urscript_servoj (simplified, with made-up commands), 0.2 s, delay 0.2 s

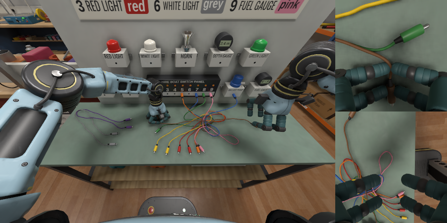R joints 115 80 -96 122 -77 103 48, 374 -321 174, -1 0 -100, -100 8 1, 26, tips 19 -21 109, 19 21 109, -19 21 109, -19 -21 109. L joints 106 8 -131 72 -52 63 157, 508 46 -6, -12 -5 -99, -35 94 0, 0, tips 19 7 109, 19 -9 109, -19 -11 107, -19 11 107. Torso joints 644. Base. Head 0 48. Camera 132 -2 503, 67 0 -75, 0 -100 0
right: servoj([2.0025, 1.3977, -1.6807, 2.1325, -1.3361, 1.8006, 0.8424])
right: rq_move(197)
right: set_thumb([0.019, -0.021, 0.109])
right: set_index([0.019, 0.021, 0.109])
right: set_middle([-0.019, 0.021, 0.109])
right: set_ring([-0.019, -0.021, 0.109])
left: servoj([1.8456, 0.1383, -2.2792, 1.2596, -0.9101, 1.1032, 2.7463])
left: rq_move(255)
left: set_thumb([0.019, 0.007, 0.109])
left: set_index([0.019, -0.009, 0.109])
left: set_middle([-0.019, -0.011, 0.107])
left: set_ring([-0.019, 0.011, 0.107])
set_torso([0.644])
set_base([0.000, 0.000, 0.0000])
set_head([-0.0010, 0.8383])

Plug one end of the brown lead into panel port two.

right: servoj([2.0032, 1.3949, -1.6801, 2.1303, -1.3350, 1.8017, 0.8432])
right: set_middle([-0.019, 0.020, 0.110])
right: set_ring([-0.019, -0.020, 0.110])
left: servoj([1.9195, 0.1239, -2.3426, 1.3898, -0.9969, 0.9886, 2.7393])
left: set_thumb([0.019, -0.002, 0.102])
left: set_index([0.019, 0.005, 0.098])
left: set_middle([-0.019, 0.000, 0.100])
left: set_ring([-0.019, 0.000, 0.100])
set_base([0.000, 0.000, 0.0002])
set_head([-0.0025, 0.8374])
